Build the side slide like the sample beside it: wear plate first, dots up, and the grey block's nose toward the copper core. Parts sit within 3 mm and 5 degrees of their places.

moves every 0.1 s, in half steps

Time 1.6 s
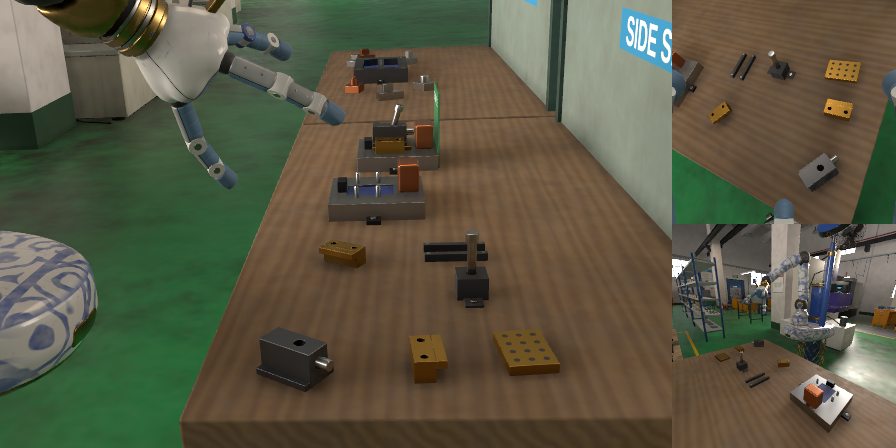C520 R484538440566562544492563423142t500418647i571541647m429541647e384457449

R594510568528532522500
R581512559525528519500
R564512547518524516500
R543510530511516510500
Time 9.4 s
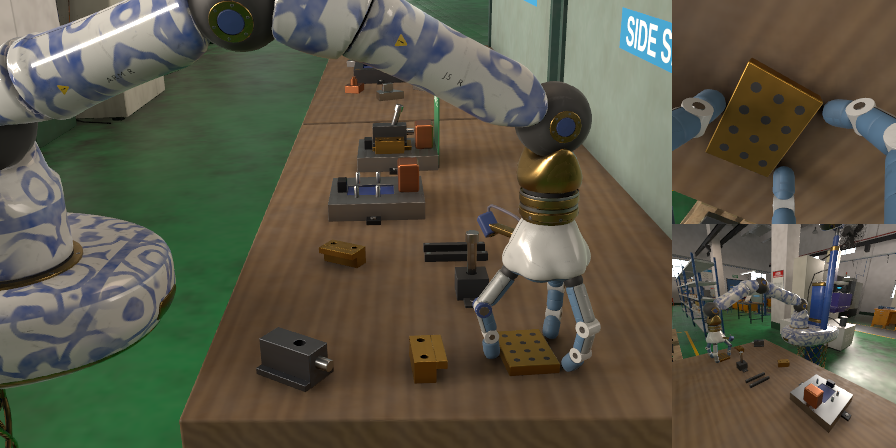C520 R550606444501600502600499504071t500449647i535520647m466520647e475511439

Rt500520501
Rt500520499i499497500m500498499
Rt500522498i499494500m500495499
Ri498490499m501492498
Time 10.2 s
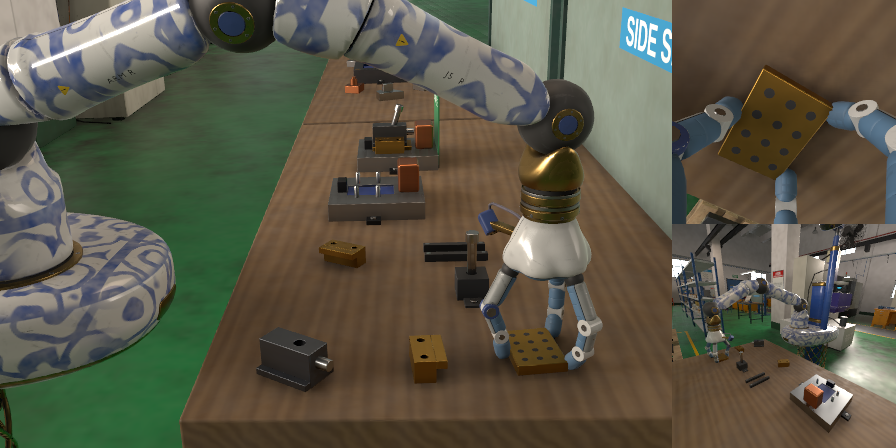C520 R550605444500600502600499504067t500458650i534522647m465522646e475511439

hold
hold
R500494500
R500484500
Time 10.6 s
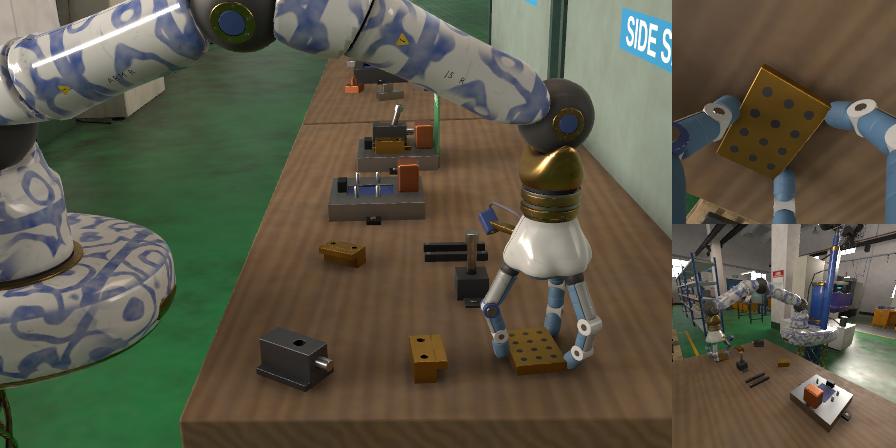C520 R550605444501600502600499504066t500457651i534521646m465520646e475511439

R500466500
R500448500
R498432501
R498422501
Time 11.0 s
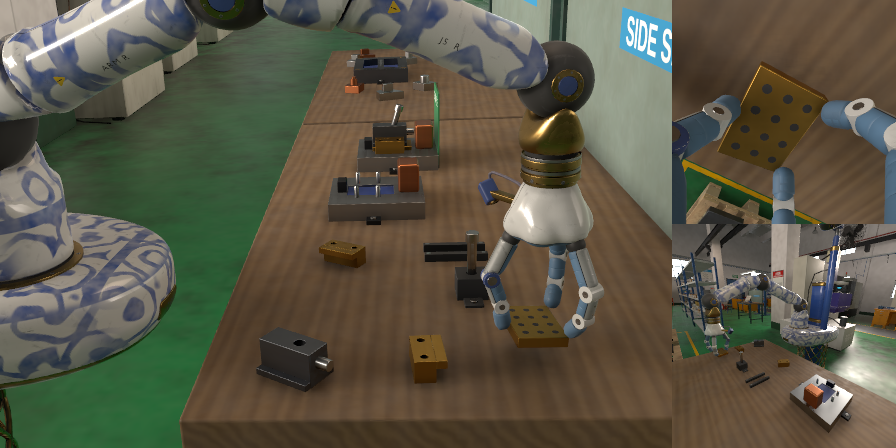C520 R550594444502600502600498504065t500456651i534519646m466520646e473506439

R498416501
R499418498500500500500
R500428500
R498444501
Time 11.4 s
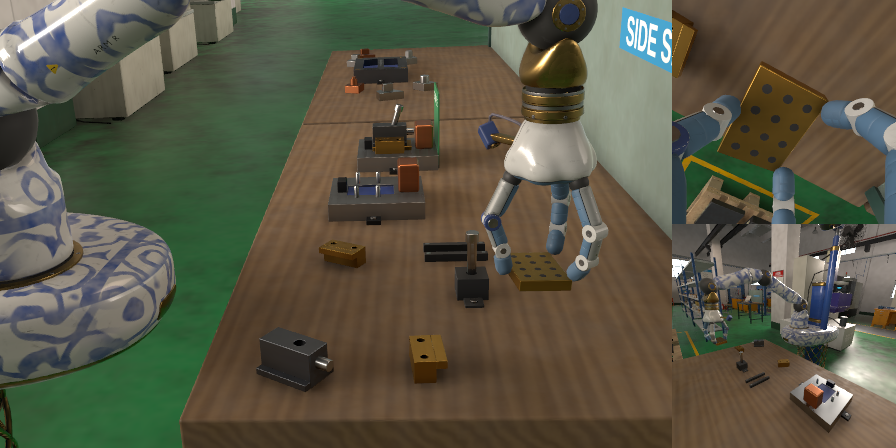C520 R550578444502600502600498504065t500456651i534519646m466520646e470499440

R498468501
R499486498
hold
R500498500
hold
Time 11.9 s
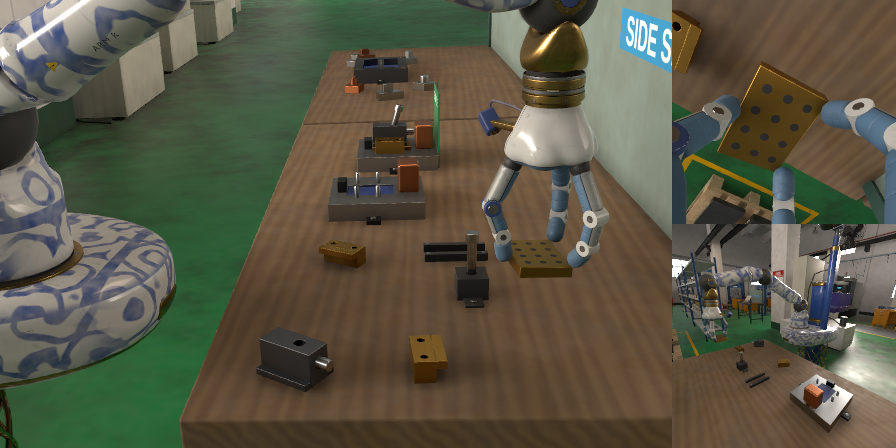C520 R550576444502600502600498504065t500456651i534519646m466520646e469498441

B499504500
B498510500
B497517500
B495524500
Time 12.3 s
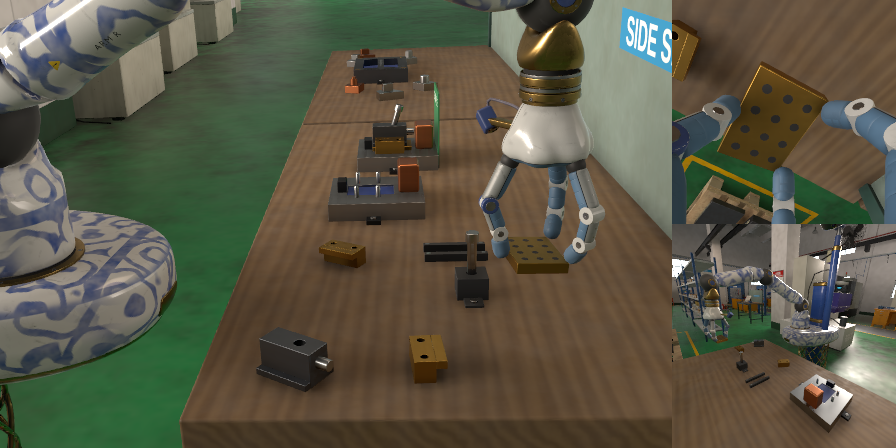C520 R550576448502600502600498504065t500456651i534519646m466520646e469498445

B494531500
B493537500
B492541500
B491545500
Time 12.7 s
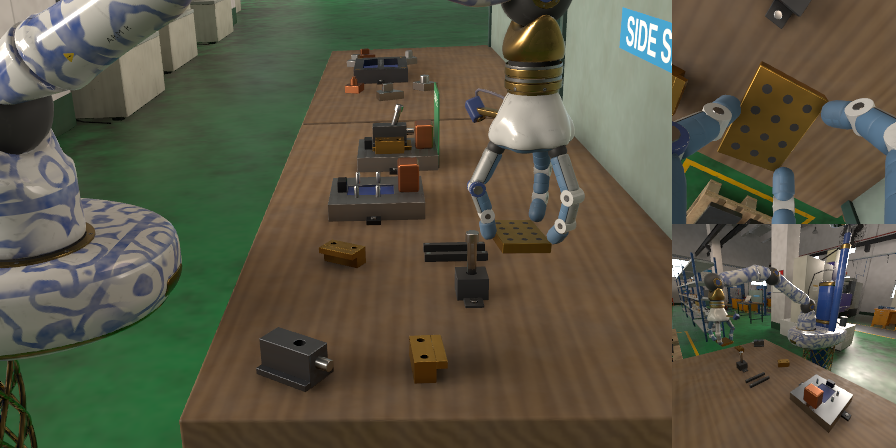C520 R549576463502600502600498504065t500456651i534519646m466520646e468498460

B490548500
B490550500
B490551500
B490552500
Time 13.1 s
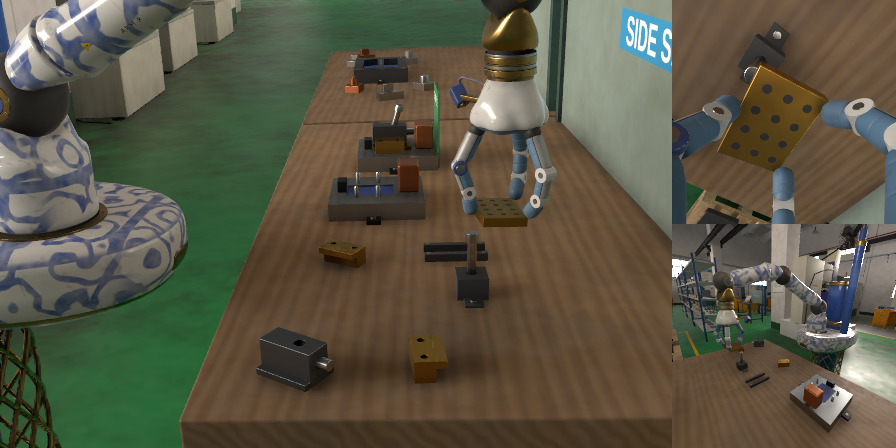C520 R547576484502600502600498504065t500456651i534519646m466520646e467498481

B490550500
B491548500
B492543500
B492540500
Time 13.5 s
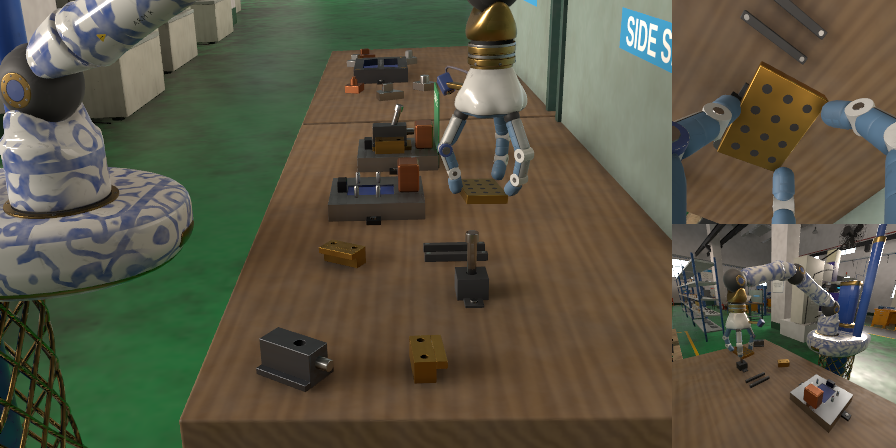C520 R546576505502600502600498504065t500456651i534519646m466520646e465498501

B493535500
B494529500
B496522500
B497515500
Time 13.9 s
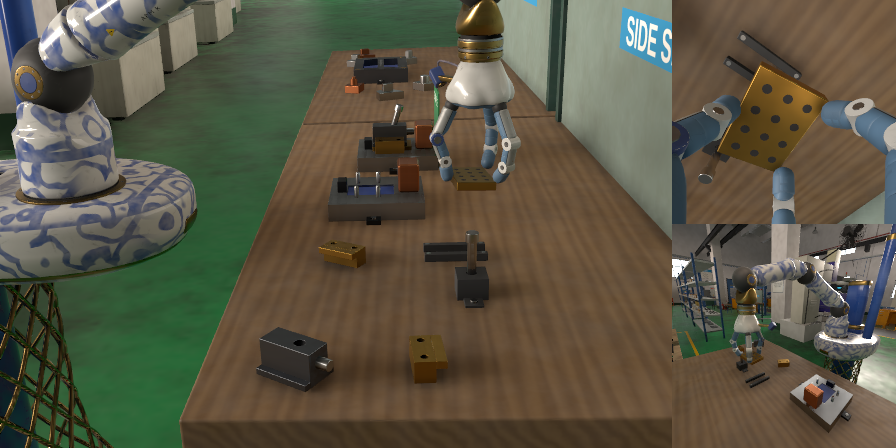C520 R545576517502600501600498504065t500456651i534519646m466520646e465498514

B498508500
hold
hold
hold
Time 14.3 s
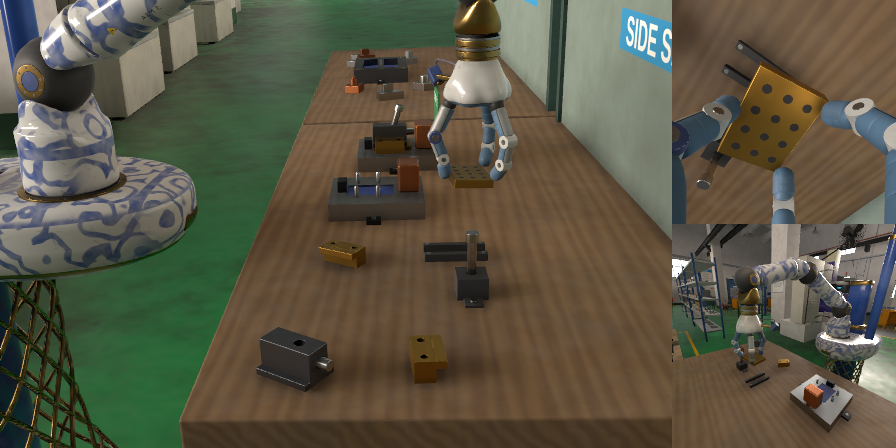C520 R545576519502600502600498504065t500456651i534519646m466520646e464498516

hold
hold
R497496504500498500500
R485494520500486500500
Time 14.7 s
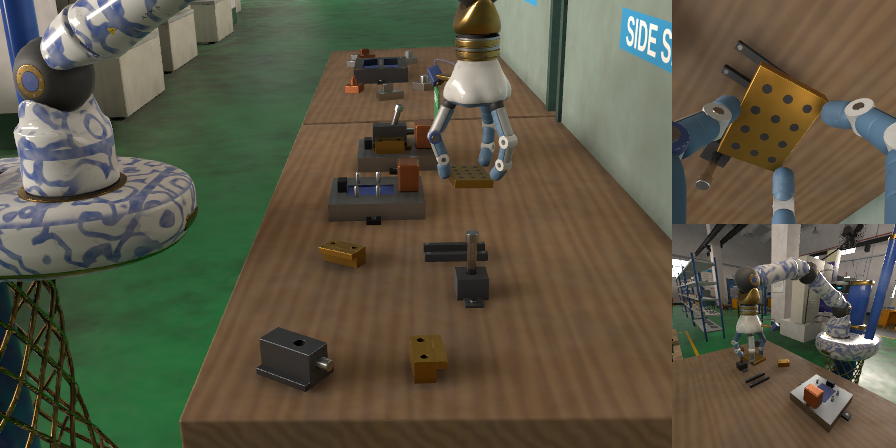C520 R545576520502600502600498505065t500456651i534519646m466520646e464498516

R471490542500470500500
R455486568503452501500
R447486583503442501500
R440490593503436501500
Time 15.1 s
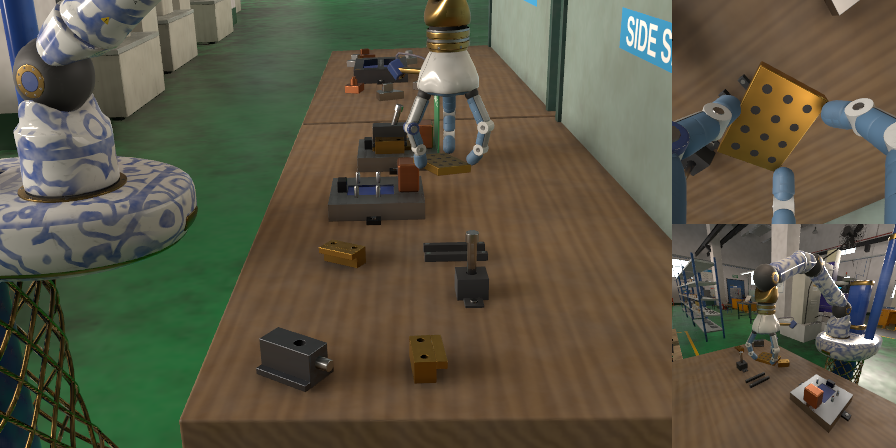C520 R535574535502600503592497540065t500456651i534519646m466519646e459489518

R436492597503432501500
R434496598504430498500
R436498597504432498500
R436502599503432501500e485482511
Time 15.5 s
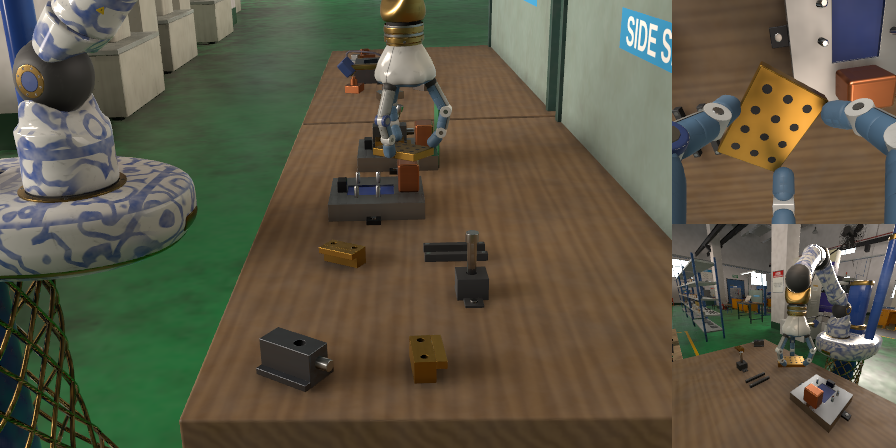C520 R521574556502600505561495579065t500456651i534519646m466519646e452481521

R436506599503432501500
R441514590504436498500
R446522581504442498500
R458530565502454499500
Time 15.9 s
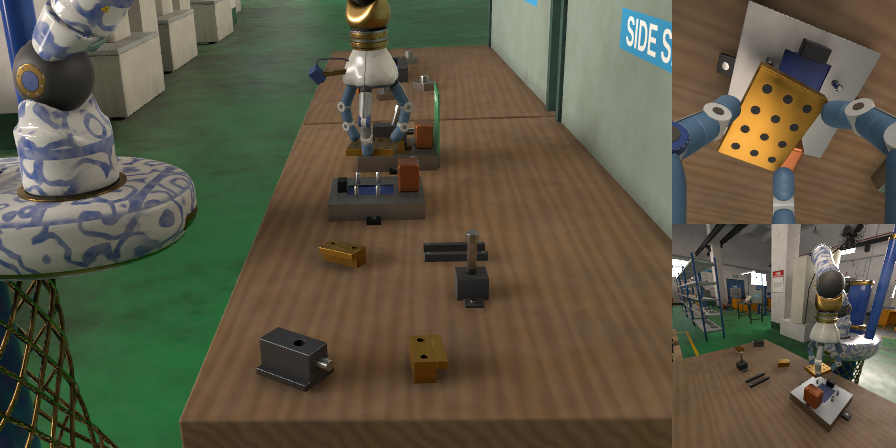C520 R509579574501600506519493598065t500456651i534519646m466519646e451479525

R471536547502466499500
R483536526503482501500
R494530510501492502500
R498516501
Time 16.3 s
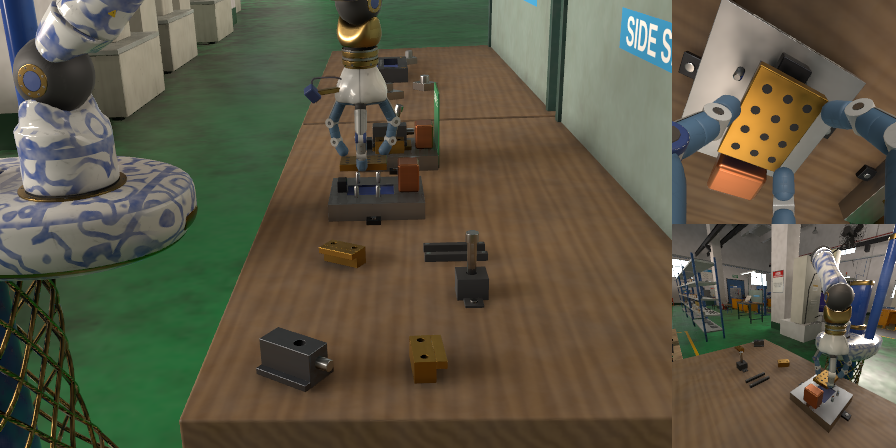C520 R506586579500600507507493599065t500456651i534519646m466519646e454482526

hold
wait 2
R499498498
hold
R503498501
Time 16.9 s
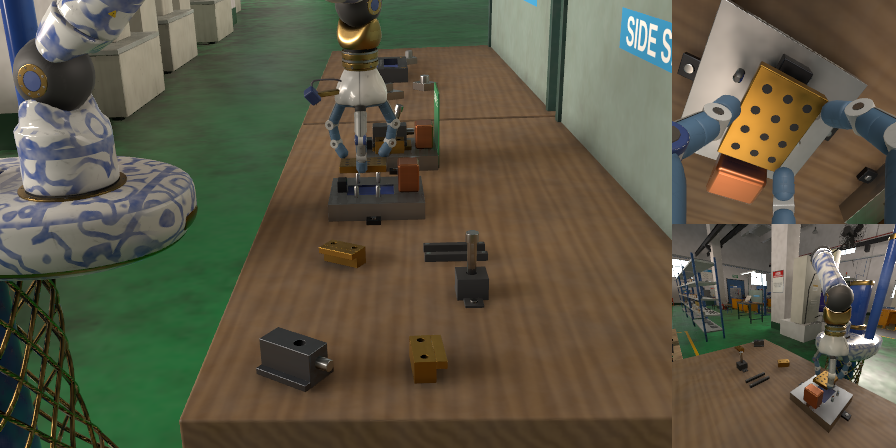C520 R505586579500600507507493599065t500456651i534519646m466519646e455482526

R508498503
R512502501
R513508500
R510514502
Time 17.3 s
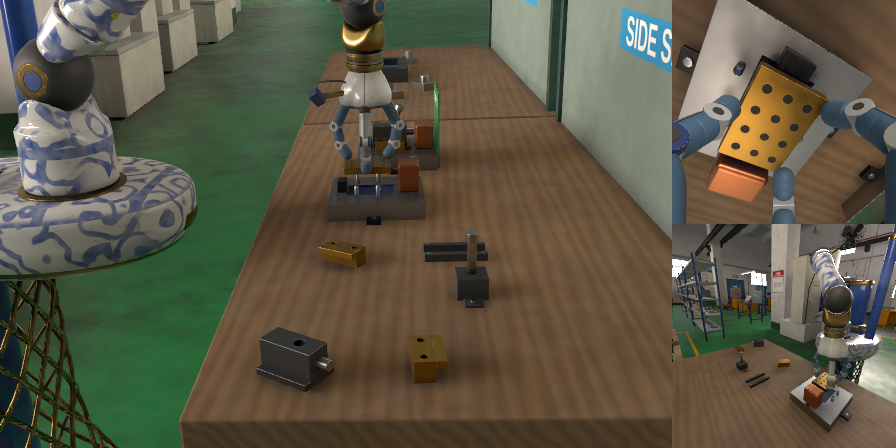C520 R508587579500600507507493599065t500456651i534519646m466519646e456484527

R505520502
R502524499
R500524500
R500522500
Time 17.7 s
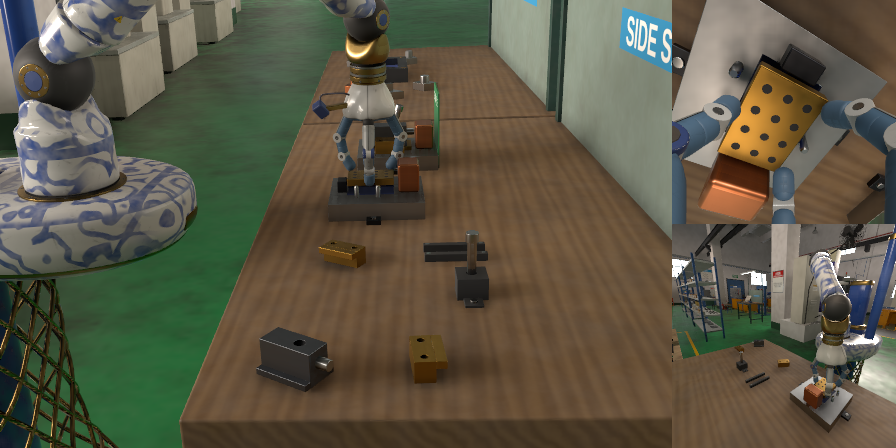C520 R509593579500600507507493599065t500456651i534519646m466519646e459487528

R500518500
R499512498
hold
hold
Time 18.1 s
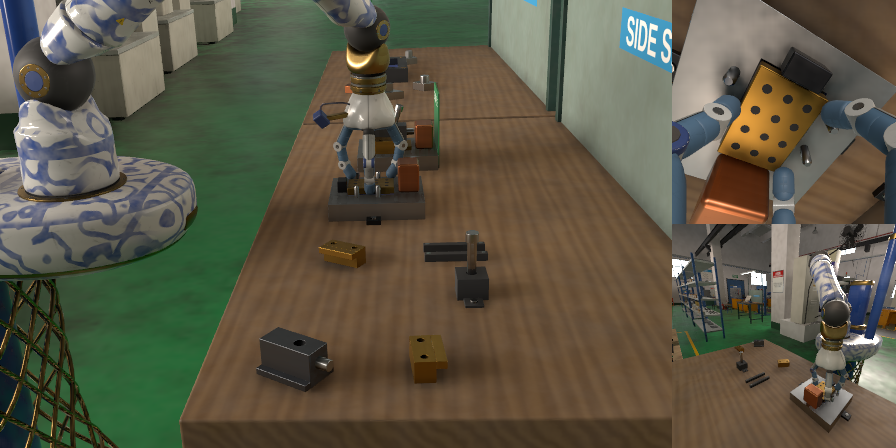C520 R509596579500600507508493599065t500456651i534519646m466519646e460488528

hold
hold
R500498500t500516497i500501500m500500501
Rt500506499i500500501m500500501
Rt500499500i501499500m499500500
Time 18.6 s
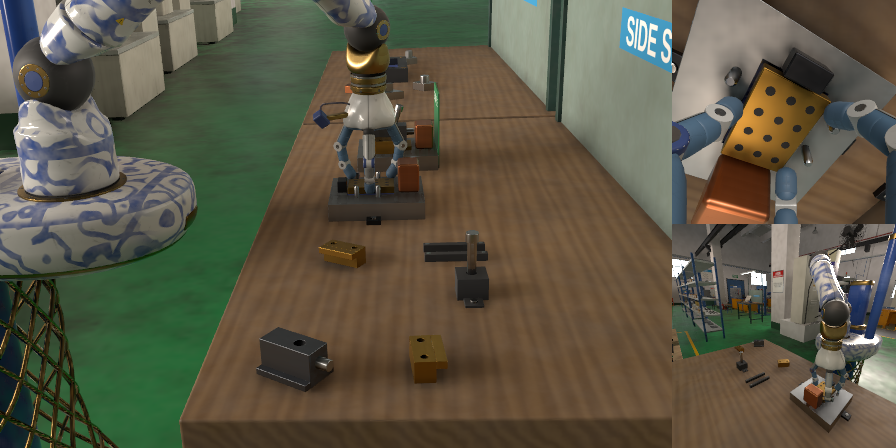C520 R509596579500600507507493599066t500458650i534521646m466522647e460488528

Rt500496500i501499500
Rt500496500i502500499m498499499
Rt500497500i503501500m497501500
Rt500496498i506503500m494503500
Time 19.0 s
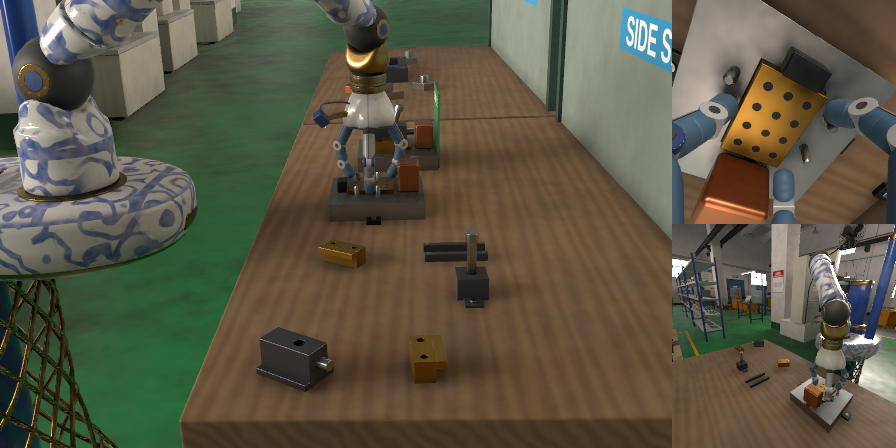C520 R509596579500600507507493599071t500453650i536521646m463521646e460488528

Rt500495497i509505500m491505500
Rt500498497i506504500m494504500
Rt500501498i503502500m498502500
Rt500503499i499500500m501500500
Ri497498500m503498500
hold
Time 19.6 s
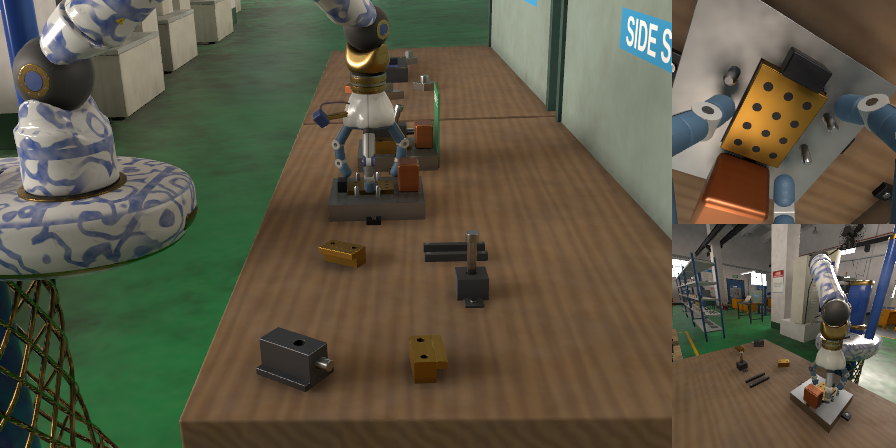C520 R509596579500600507508493599079t500453647i541524646m459524646e460488528

hold
Rt500501499
hold
Rt500501500
hold
hold
hold
R500498500
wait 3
R500490500
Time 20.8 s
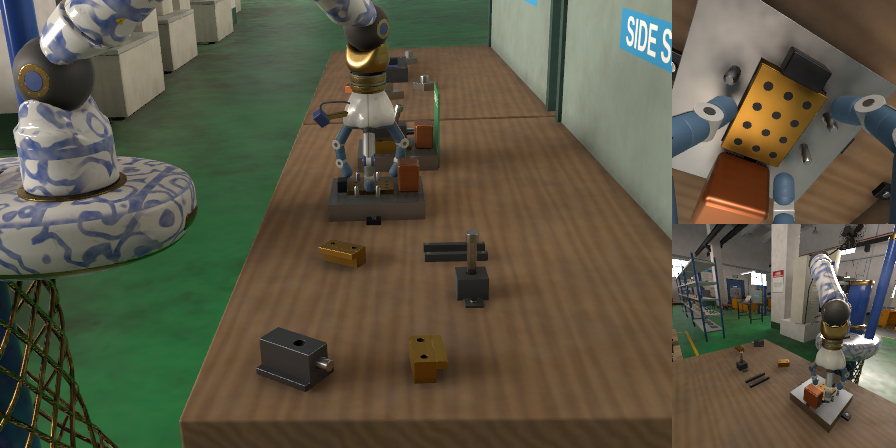C520 R509596579500600507508493599076t500454647i540523646m460523646e460488528

R500478500
R498466496500502500500
R497456490500506500500
R493454472499520498500
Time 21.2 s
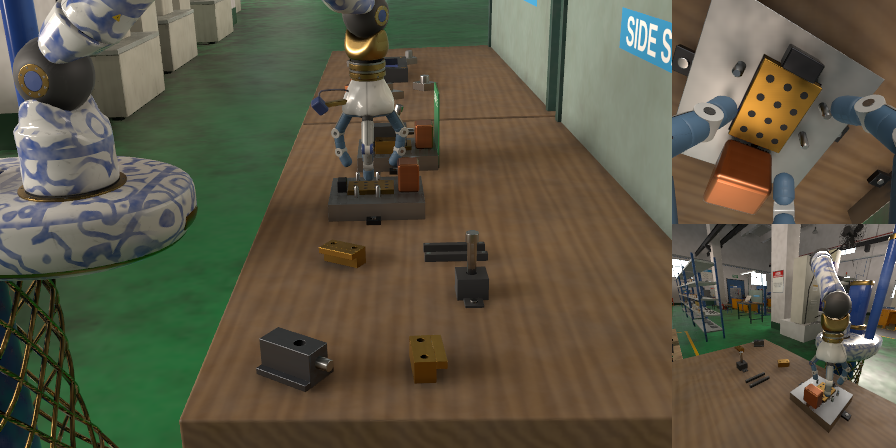C520 R508590579500600507509493599076t500454647i540523646m460523646e457485527

R487456455499536498500e459462480
R482468429497554499500
R477480411497568499500
R475488397496578497500
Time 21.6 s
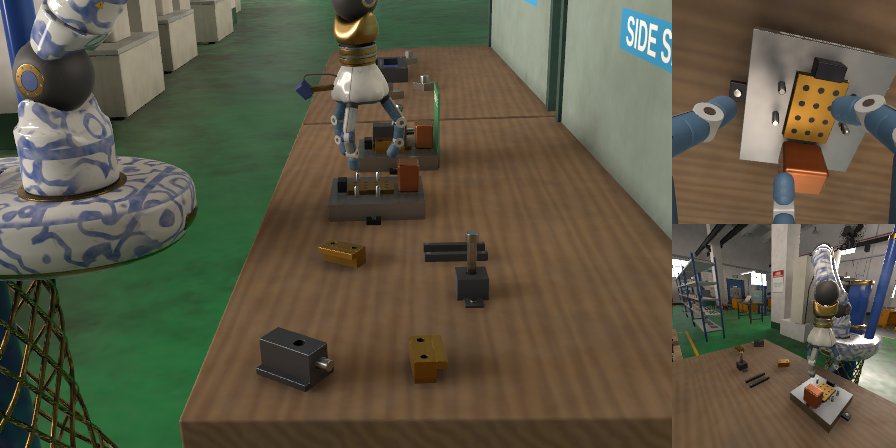C520 R505583565504600505544494590076t500454647i540523646m460523646e447476523

R473492389498582496500
R470496386498584496500
R470498386499586494500
R471498388499586494500
